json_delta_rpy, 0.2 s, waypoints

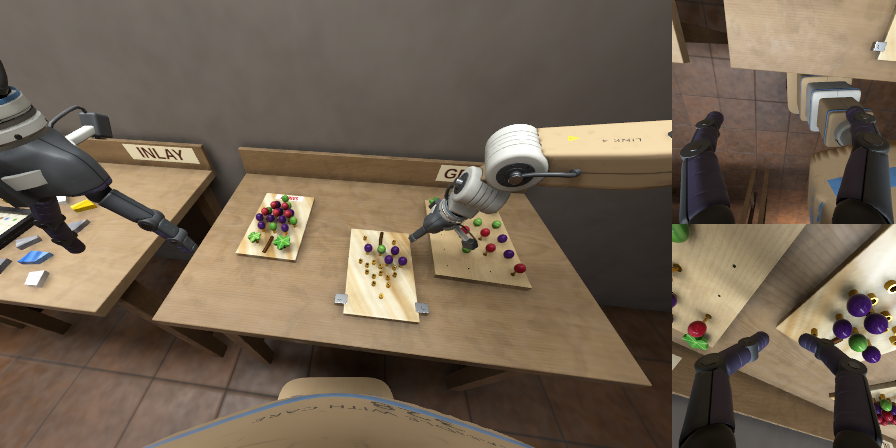R 479 -236 91, 36 6 -93, -48 87 -13, 31, tips 0 -24 146, 0 23 147. L 275 270 321, 0 0 -100, 0 -100 0, 126, tips 0 75 146, 0 -74 147. Base. Camera 97 -1 558, 66 0 -75, -1 -100 0

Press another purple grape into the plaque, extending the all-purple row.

{"right": {"position": {"x": 29.0, "y": -48.3, "z": -0.4}, "rotation": {"roll": -0.7, "pitch": -0.3, "yaw": 0.3}, "grip": 0.25, "thumb": {"thumb_x": 0.0, "thumb_y": -1.0, "thumb_z": 0.0}, "index": {"index_x": 0.0, "index_y": 1.0, "index_z": 0.0}}, "left": {"position": {"x": -0.1, "y": 0.1, "z": -0.1}}, "base": {"forward": 0.0, "left": 0.1, "turn_left": 0.0}}
